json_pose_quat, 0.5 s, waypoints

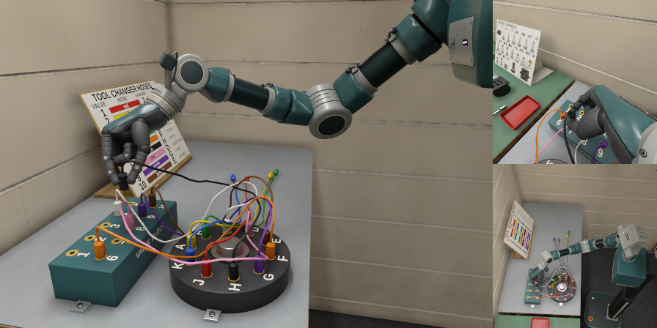R 595 130 195, -21 48 -85, 92 39 -1, 2, tips 15 35 124, 20 58 126, 6 45 62, -10 43 56, -22 42 51. Base. Camera 223 578 404, 31 -90 -32, -95 -32 1
{"arm": {"position": [0.595, 0.130, 0.195], "rotation": [0.230, -0.531, -0.802, -0.147], "gripper": 0.002, "thumb": [0.015, 0.035, 0.124], "index": [0.020, 0.058, 0.126], "middle": [0.006, 0.045, 0.062], "ring": [-0.010, 0.043, 0.056], "little": [-0.022, 0.042, 0.051]}, "base": [0.000, 0.000, 0.000]}

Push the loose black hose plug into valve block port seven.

{"arm": {"position": [0.620, 0.136, 0.119], "rotation": [0.251, -0.531, -0.791, -0.169], "gripper": 0.000, "thumb": [0.020, 0.061, 0.112], "index": [0.022, 0.031, 0.113], "ring": [-0.010, 0.044, 0.056]}}
